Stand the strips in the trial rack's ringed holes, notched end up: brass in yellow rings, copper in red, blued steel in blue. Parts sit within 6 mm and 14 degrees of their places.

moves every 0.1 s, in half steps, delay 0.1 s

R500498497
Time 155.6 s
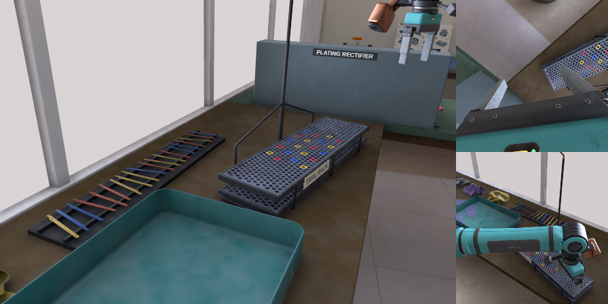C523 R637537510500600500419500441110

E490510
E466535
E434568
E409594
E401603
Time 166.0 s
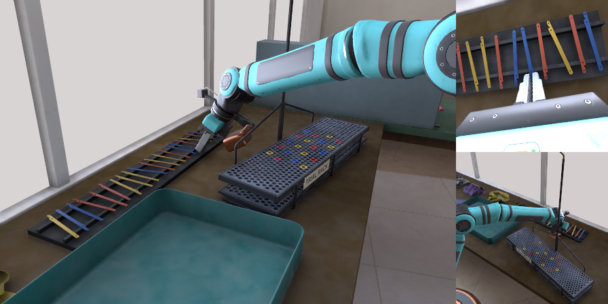C523 R483601494453586519537500593005

R497450499513482495500
R497440497527462492500
R499432492545436483500
R505424482560416476500
R518414468574408469500
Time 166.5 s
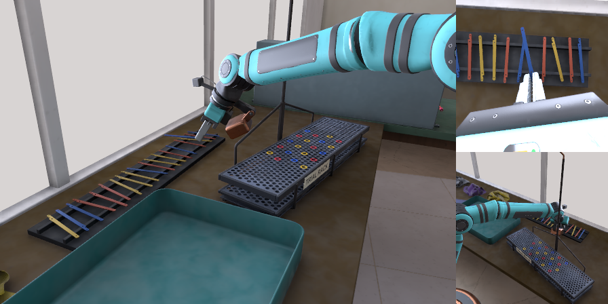C523 R483591493454586522513482598005

R535408454580408465500
R560400438584416468500
R584396425582424470500
R603398420578434474500
R616400424574442478500
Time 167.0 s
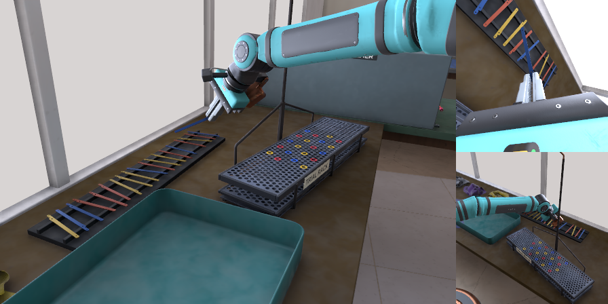C523 R494571482454578542450438560005

R624408437564446481500
R632414451554448484500
R634424469546450485500
R631432485540452486500
R630440505538452482500
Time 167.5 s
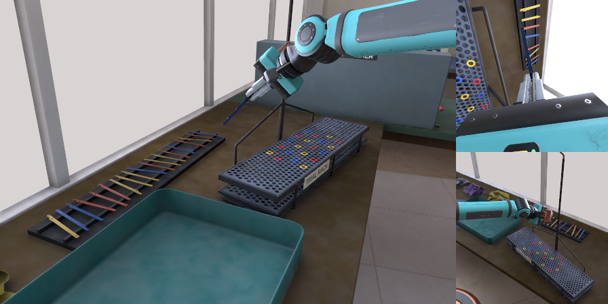C523 R520553471444564552428431507005

R629448526539450479500
R629454548544446473500
R624462574551444469500
R618468595559444467500
R608478614564448466500
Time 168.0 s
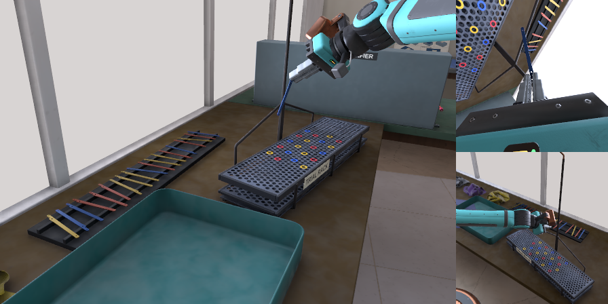C523 R547543480435559548424450459005

R595488624566452468500
R576502615563460473500
R557520598554470476500
R537540564539482485500
R520560535523490490500
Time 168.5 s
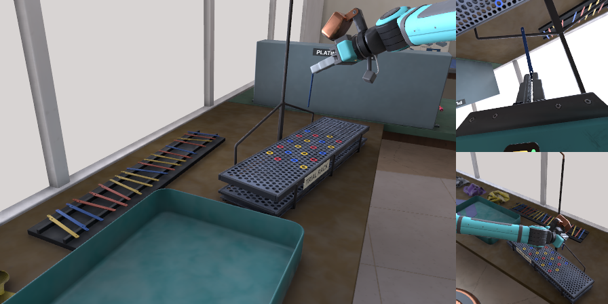C523 R564543504431551552436491424005

R509576514
R503580503
R500564500
R500540497
R500518497
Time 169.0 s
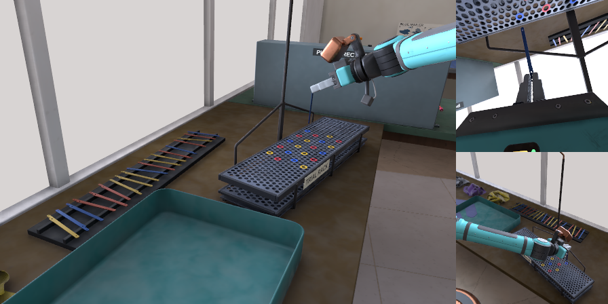C523 R566558507431550553438498422005

hold
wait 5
R499496496
hold
hold
hold
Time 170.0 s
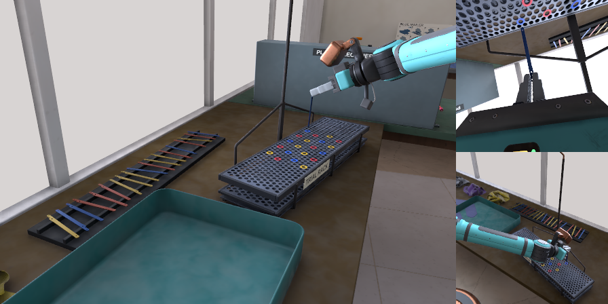C523 R566560507431550553438498422005

R498498497
R499504498
R499508498
R499514498
R499516498
R499522498
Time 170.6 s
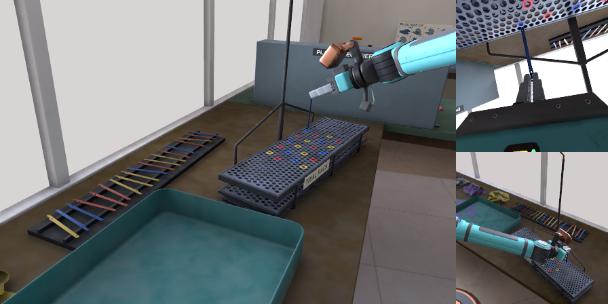C523 R565562507431550553438498422005

R500528497
R500540497
R500552497
R499556498
R499550498
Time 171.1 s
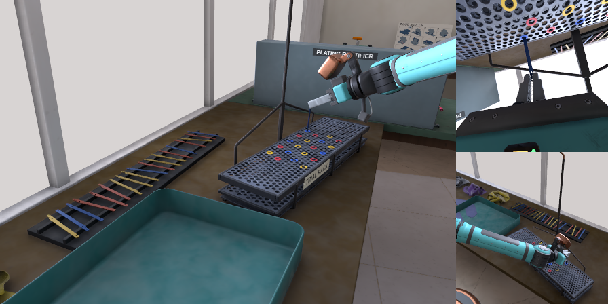C523 R565570507431550553438498422005

R500538497
R502526496
R500514497
R500504497
hold
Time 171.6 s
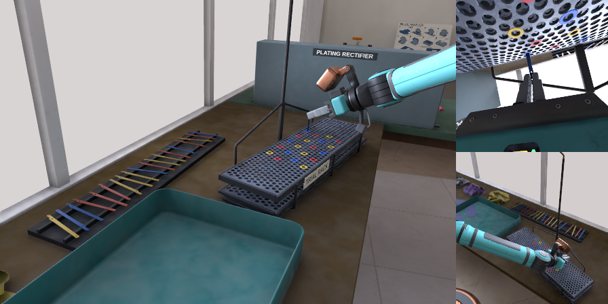C523 R565578507431550553438498422005

hold
R500496497500498500510
R500496497500498500508
hold
hold
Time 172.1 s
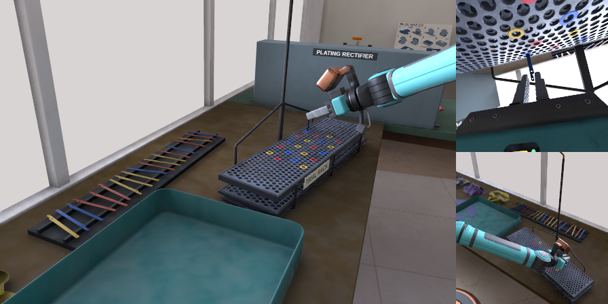C523 R565578507431550553438498421013

R499498498
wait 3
R500478497
R499460493500502500500
R494440479494506502500
R484432460487512503500
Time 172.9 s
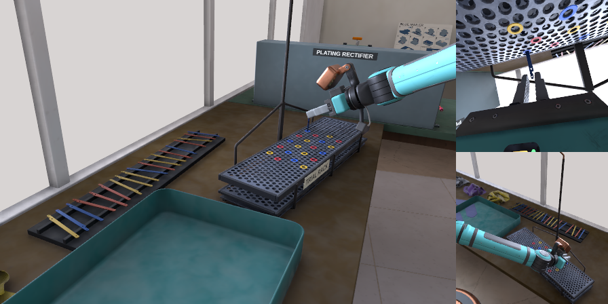C523 R565575507431550553438498421013

R467432429475522504500
R452440405464530507500
R437450393461538510500
R429460396460542514500
R423468403463544517500
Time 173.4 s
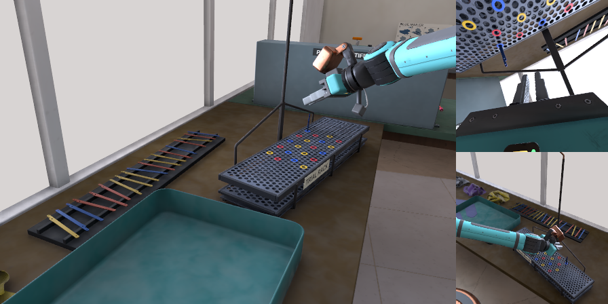C523 R558563493438557553427482434013

R416472419466544521500
R412476434469544525500
R407480445471544527500
R400490459470546530500
R395498472469548531500
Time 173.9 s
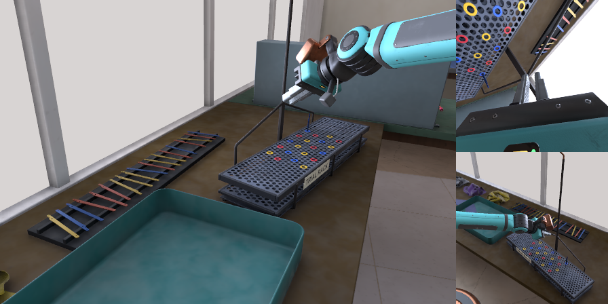C523 R540558477446562557416458467013

R391506482467548532500
R388518498463550529500
R388528511459552528500
R386542526454554526500
R383556545445560527500
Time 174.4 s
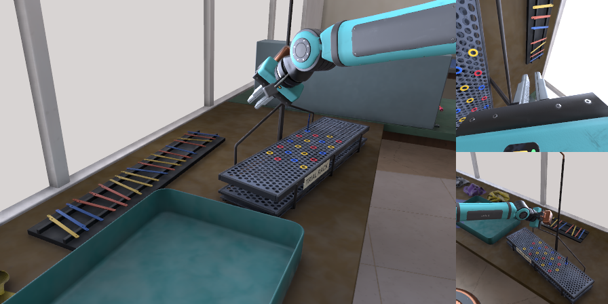C523 R517560474454566559423437510013

R383568563435566528500
R389580579426570531500
R402586587422574536500
R423584581420580540500
R444578569423584543500
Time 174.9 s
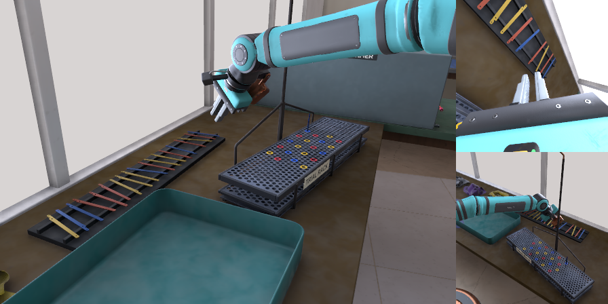C523 R493575488463582543456444570013

R466568551428588544500
R482560535434588541500
R495550522446578535500
R499542512458562526500
R503530505473542516500
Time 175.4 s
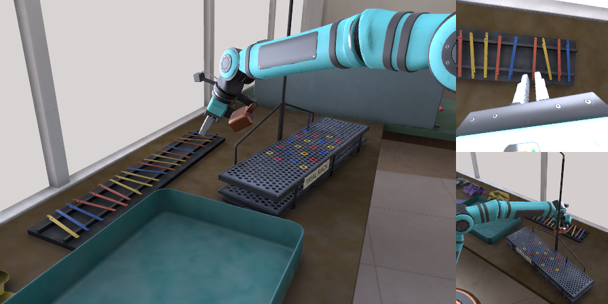C523 R485590499457587523522485596013

R503520501484524509500
R502510499
hold
hold
R501498497500500500500
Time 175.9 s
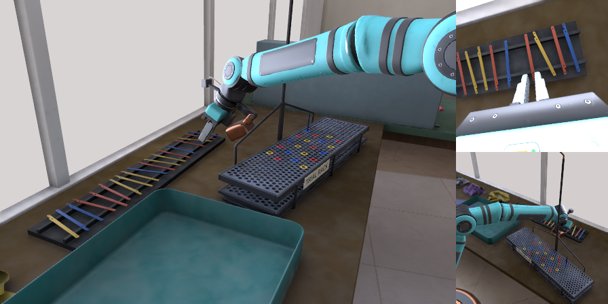C523 R486595500454587521541500591013

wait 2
R500506500
R500520500
R500530500
R502530499
R501520497
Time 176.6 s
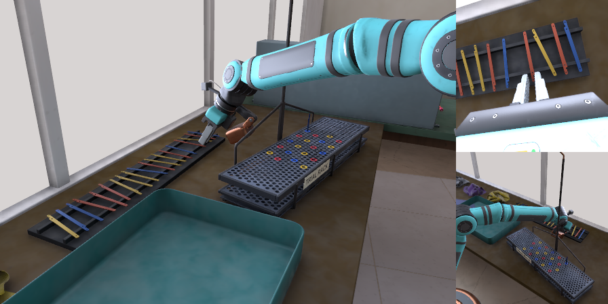C523 R486598500454587521541500591013

hold
hold
hold
R502498499500500500497
R502496499500500500496
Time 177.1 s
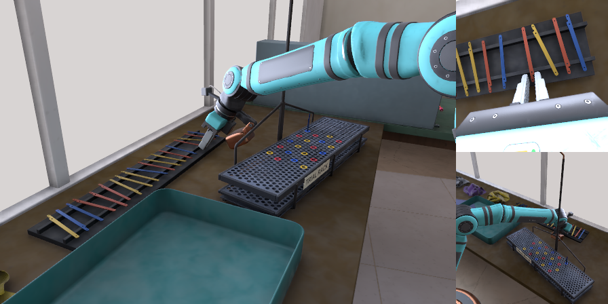C523 R486601500454587521541500591013

hold
R501496497500500500497
hold
hold
hold
hold
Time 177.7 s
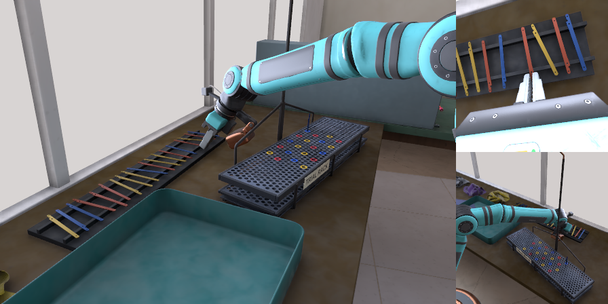C523 R486601500454587521541500591005

R499484498500500500508
R499468498502498499500
R498450496511486495500
R498440495521468488500
R500430485536444478500
R504424475550426469500
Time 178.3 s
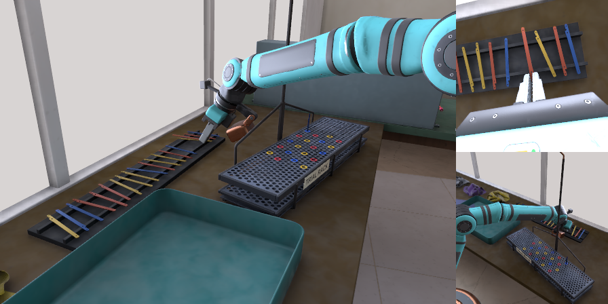C523 R486594499455587522534495594005

R514416461562416462500
R529410447569412460500
R550404432572416460500
R567402419572422463500
R585400414572428467500
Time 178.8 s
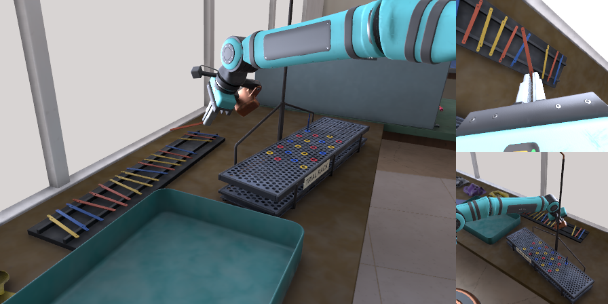C523 R490578491462586535473453584005

R595404414567432472500
R608408424561436476500
R617414436553438478500
R620420453546440482500
R620428469541442484500
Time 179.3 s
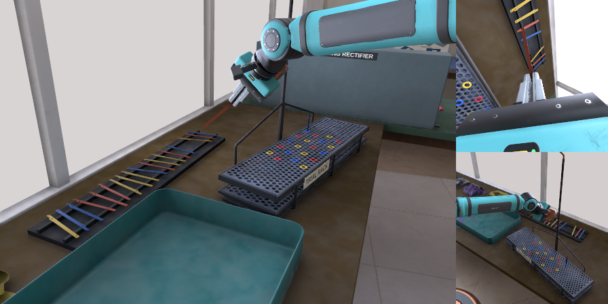C523 R510558475455572553431435531005

R615440487539442483500
R609448503538444481500
R606456516538444480500
R603462532543444475500
R599470550550442471500
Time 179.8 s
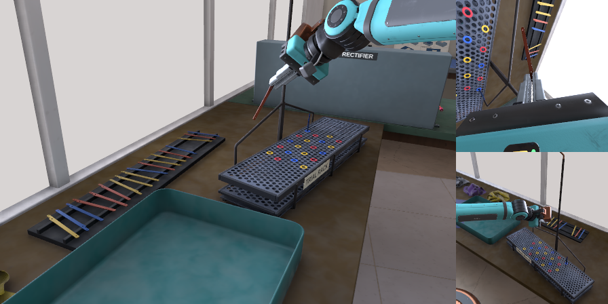C523 R534546472442564551420443481005

R595478566558442470500
R584486582564444469500
R571498589565450473500
R552512582559462478500
R536528567546472483500
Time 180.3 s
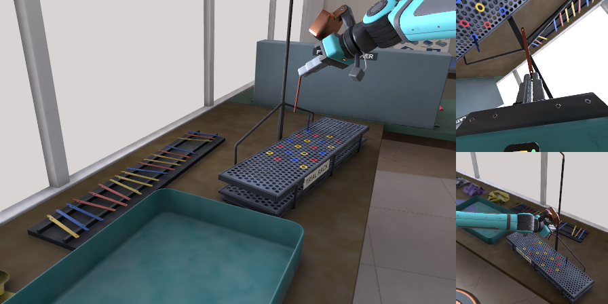C523 R552542486434557550430477433005

R520550542530484491500
R507568520
R502578506
R500574500
R500554497502498499500
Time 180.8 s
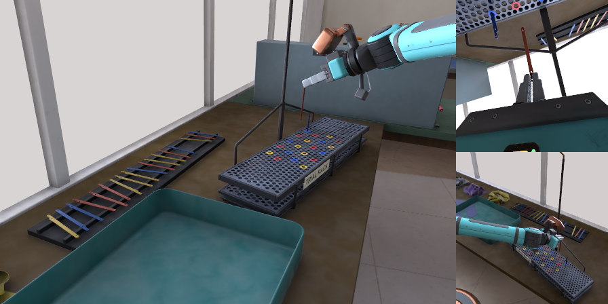C523 R557553496431550553438498422005

R502534496
R500514497
R500506497
hold
hold
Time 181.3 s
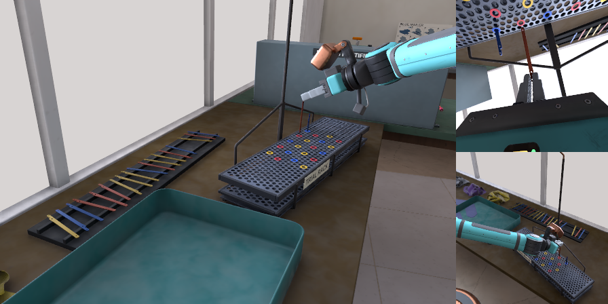C523 R557561496431550553439498421005

hold
R499502496500500497500
R499508496499500496500
R499518496499500496500
R500528497
R500542497
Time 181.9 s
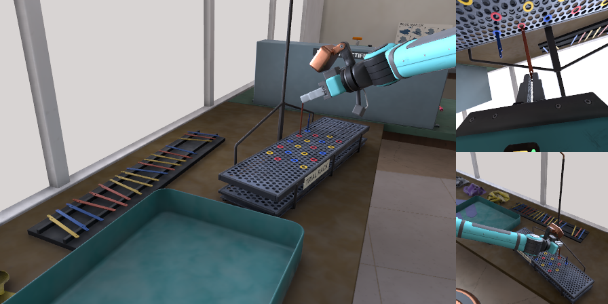C523 R557563496432552552439499421005

R500554497499502498508
R500560500
R500556497499500498500
R500536497500500500497
R502524496
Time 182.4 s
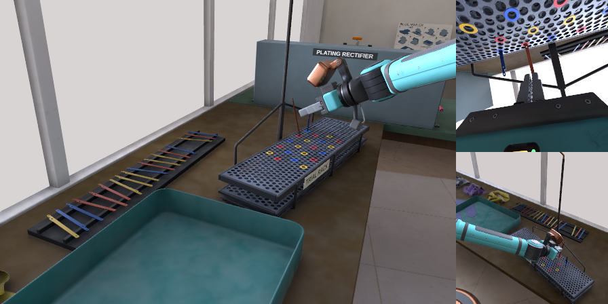C523 R557573496433552552438499421003

R500514497
hold
hold
hold
R500498500493506498500
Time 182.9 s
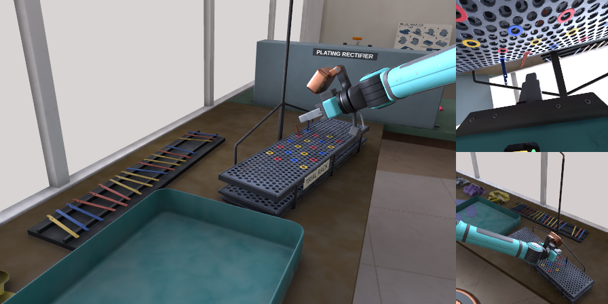C523 R557577496433552552438499421000

R501500502482514494500
R501502504471522490500
R500504506463530487500
R500504508457534485500
R501504510452538483500
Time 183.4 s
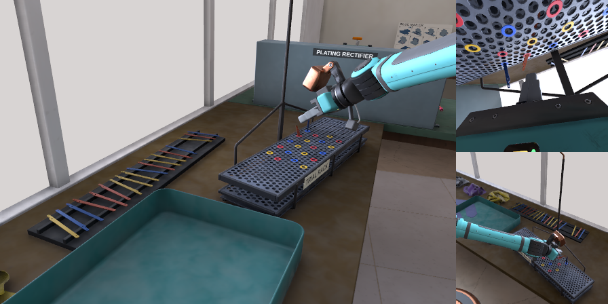C523 R557578497443565550428490431000

R502504510448542483514
R504504511447546480500
R504506512442548479500
R503504511445544480500
R502504510453538482500
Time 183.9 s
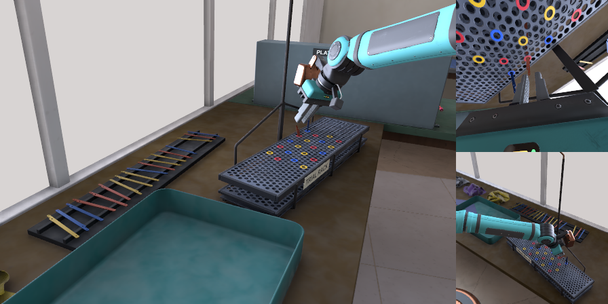C523 R557579500466588534410480462014

R502502505466528488500
R502500501478518491500
R500498498489510495500
R500496498
hold
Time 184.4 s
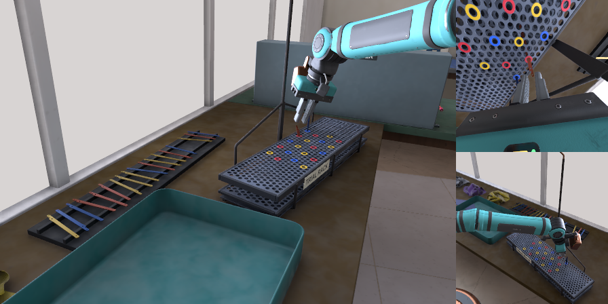C523 R557580501478595520403481482014

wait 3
R498504500498498500500
R496512501496498499500
R493520503
R493524503498498498500
R493520503
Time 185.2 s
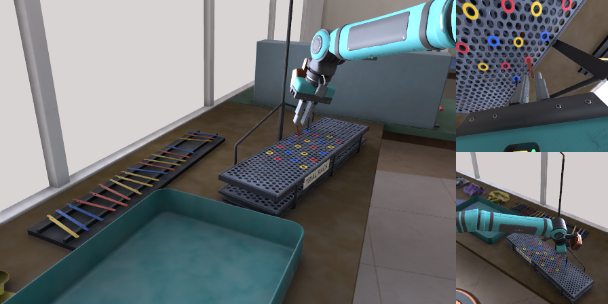C523 R557582501478596518403481482014

R496516501
R498510500
hold
hold
hold
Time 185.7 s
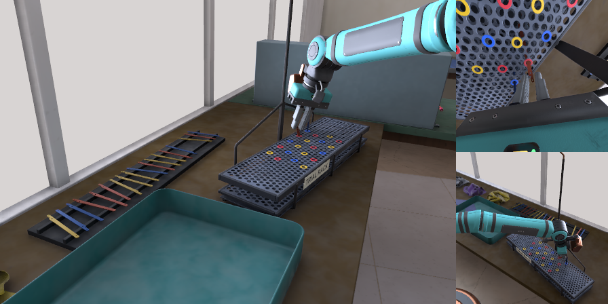C523 R556586502479596518403482481014

R500496498500500500497
R498496498500500500496
R498496498500500500497
hold
hold
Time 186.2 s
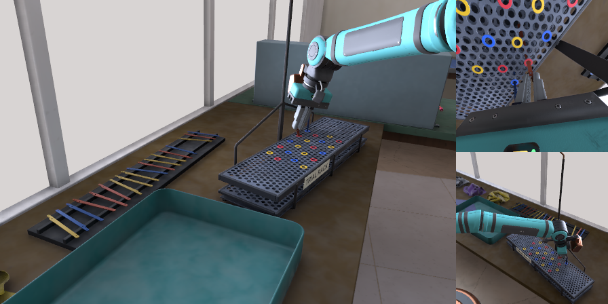C523 R556586502479596517403482481008

hold
R500498498500500502506
hold
hold
hold
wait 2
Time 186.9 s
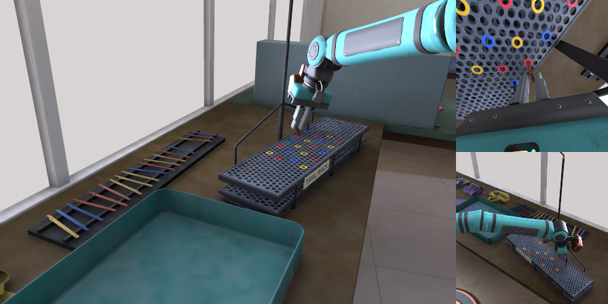C523 R556586502478596517404481481014

R498500498500500502500
R498504498501498504500
R498504498
hold
R498498498
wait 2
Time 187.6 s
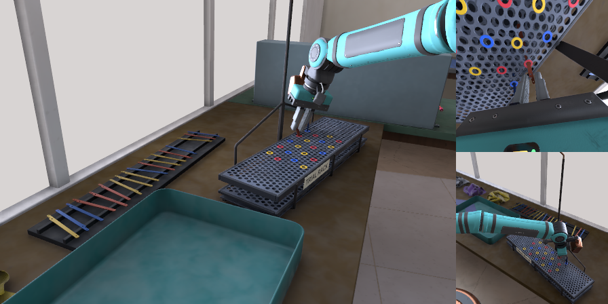C523 R556587502476596517404480480014

R498496498500500500497
R500496498500500500496
hold
R500496498500500500497
hold
hold
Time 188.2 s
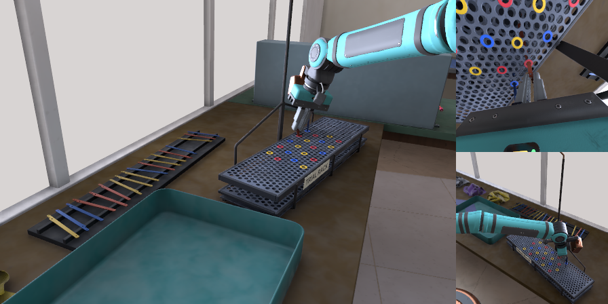C523 R556587502476596517404480480008

hold
hold
R497490504503494507500
R496482511505488515500
R495470515519474527500
R495462513535464533500
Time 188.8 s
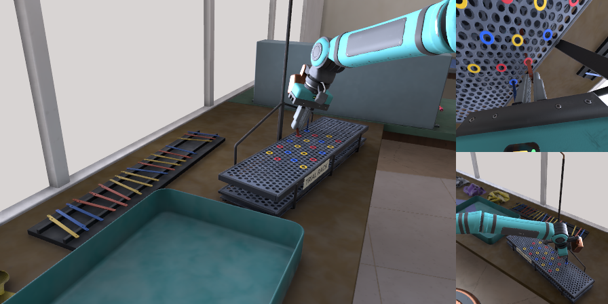C523 R555586504471594518406476476008

R495456503551458540500
R496454494559456541500
R500458487560458541500
R503462480559460537500
R505468474564464532500
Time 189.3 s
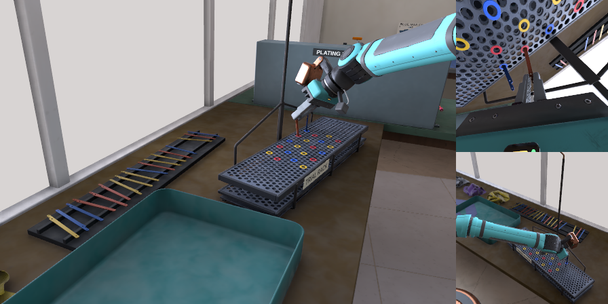C523 R554578504439572534428468439008

R507472469568466527500
R506472465567474520500
R507470467562484515500
R503464473546492510500
R502460482528498506500
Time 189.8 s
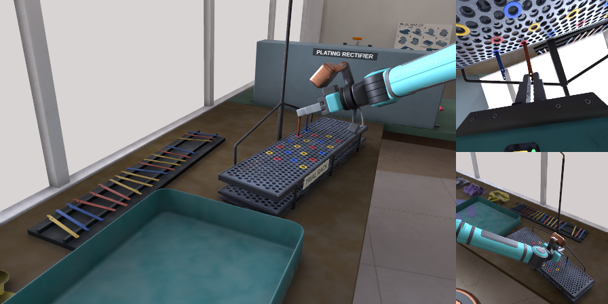C523 R556572498422541547446492416007

R501456490514498503500
R500454496
R500452496
R501450497
R501434497
